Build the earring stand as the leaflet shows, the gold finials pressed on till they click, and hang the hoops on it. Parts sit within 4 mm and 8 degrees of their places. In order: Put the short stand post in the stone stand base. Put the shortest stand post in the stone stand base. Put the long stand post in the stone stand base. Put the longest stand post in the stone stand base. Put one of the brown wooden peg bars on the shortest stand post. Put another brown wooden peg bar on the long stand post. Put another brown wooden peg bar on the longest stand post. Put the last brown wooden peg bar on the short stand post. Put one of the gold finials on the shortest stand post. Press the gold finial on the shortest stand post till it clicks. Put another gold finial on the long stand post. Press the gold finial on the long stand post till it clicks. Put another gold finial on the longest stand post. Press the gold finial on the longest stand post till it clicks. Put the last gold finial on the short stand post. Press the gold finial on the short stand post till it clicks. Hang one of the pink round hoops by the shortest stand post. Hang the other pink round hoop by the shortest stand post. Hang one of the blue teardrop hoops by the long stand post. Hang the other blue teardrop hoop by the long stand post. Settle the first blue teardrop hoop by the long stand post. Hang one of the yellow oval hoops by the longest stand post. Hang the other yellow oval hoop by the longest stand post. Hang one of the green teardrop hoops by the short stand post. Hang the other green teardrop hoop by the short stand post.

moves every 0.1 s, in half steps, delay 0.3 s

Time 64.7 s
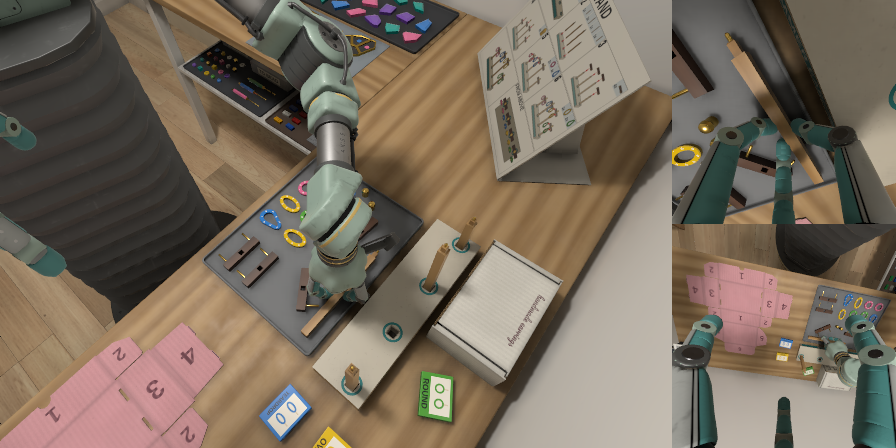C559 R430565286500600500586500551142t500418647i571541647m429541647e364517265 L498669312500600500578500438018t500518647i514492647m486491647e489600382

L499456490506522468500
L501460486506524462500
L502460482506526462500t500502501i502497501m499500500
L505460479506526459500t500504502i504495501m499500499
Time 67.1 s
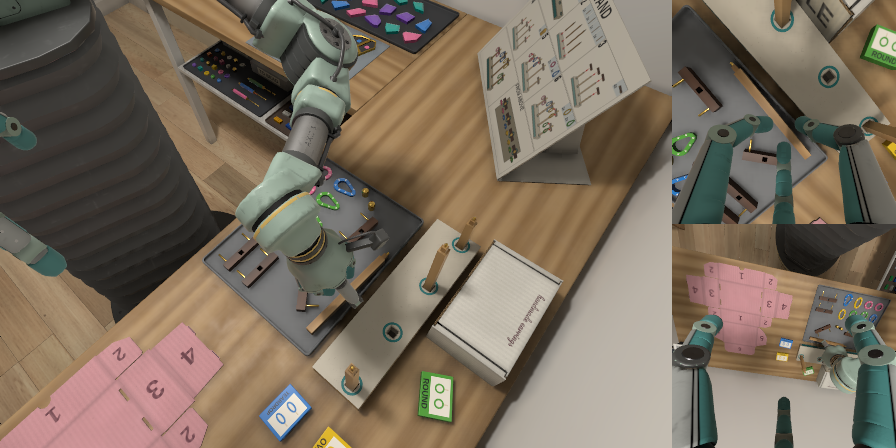C559 R430565286500600500586500551142t500418647i571541647m429541647e364517265 L499653307526596501561485422030t500523647i520489646m480489647e491596376

L497510506497486527500
L498506504496492517500
hold
hold
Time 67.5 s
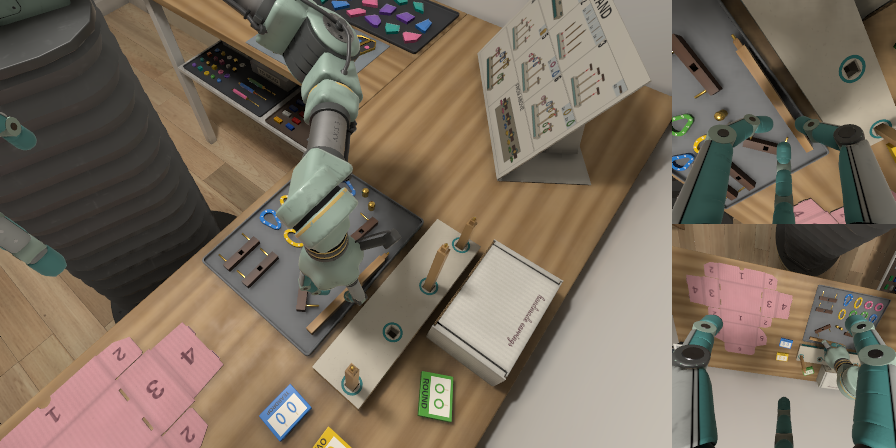C559 R430565286500600500586500551142t500418647i571541647m429541647e364517265 L498657309506600501570497429030t500523647i520489646m480489647e492595379

hold
L496516501
L496534501
L496546501
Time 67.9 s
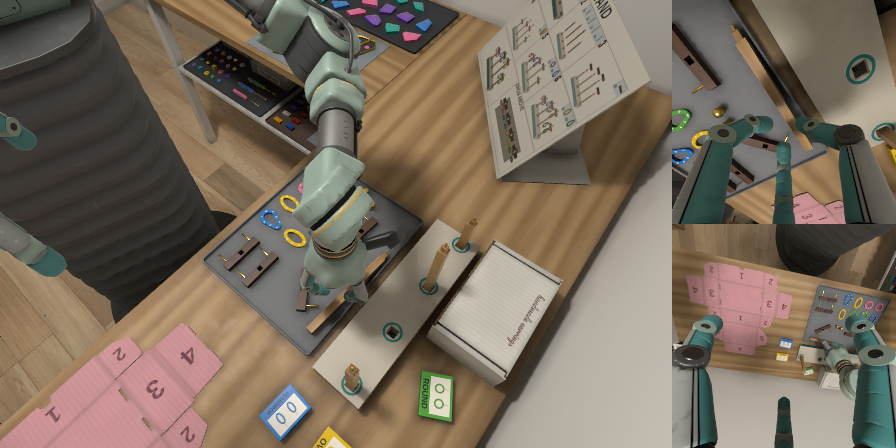C559 R430565286500600500586500551142t500418647i571541647m429541647e364517265 L498658309500600500572500430030t500523647i520489646m480489647e492596380

L497542503
L496530504
L493520507500500500500
L491510508
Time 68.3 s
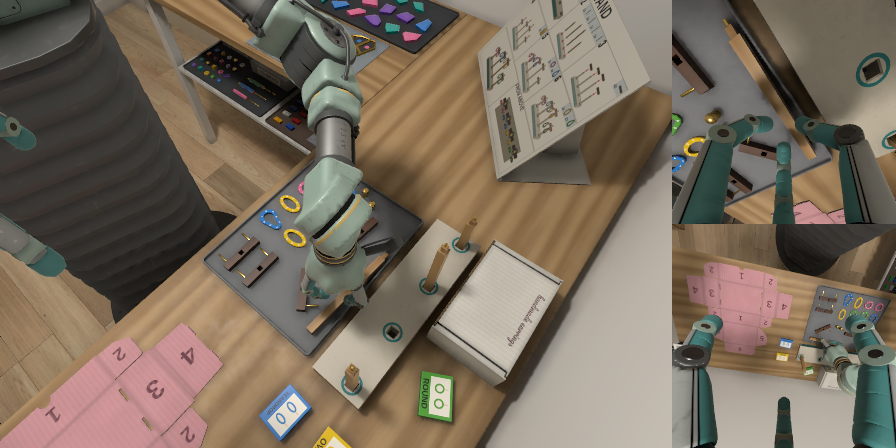C559 R430565286500600500586500551142t500418647i571541647m429541647e364517265 L498663309500600500572500430030t500523647i520489646m480489647e490598380

L491506505
L493506504
L496508501
L496506501
